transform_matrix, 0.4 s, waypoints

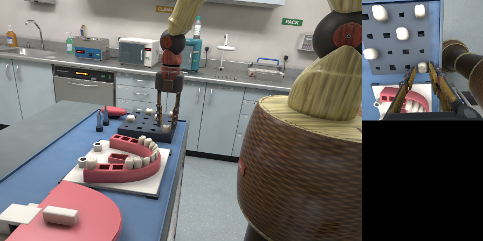R 434 -201 79, 0 0 -100, -99 11 0, 38. Base. Camera 415 565 404, -4 -92 -38, -100 0 10
matrix: -0.114 -0.994 0.000 0.434 -0.994 0.114 -0.001 -0.201 0.001 0.000 -1.000 0.079; gripper: 0.038
base: 0.000 0.000 0.000

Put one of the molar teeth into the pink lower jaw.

matrix: -0.114 -0.993 0.000 0.435 -0.993 0.114 0.000 -0.201 0.000 0.000 -1.000 0.061; gripper: 0.000
